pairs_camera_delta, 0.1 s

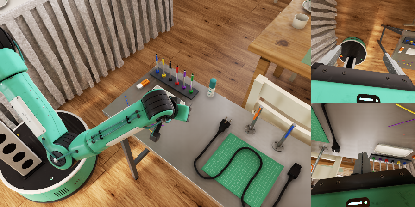R 90 40 856, 41 17 90, -88 -17 43, 1. L -278 -580 994, 5 60 80, 75 51 -43, 110. Camera 821, -5 -60 -80

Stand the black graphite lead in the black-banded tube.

R: position x=-4 y=-36 z=-4 rotation rx=-8.1 ry=-3.3 rz=-3.3 grip=-1 | L: position x=+0 y=+0 z=+0 rotation rx=+0.0 ry=+0.1 rz=-0.1
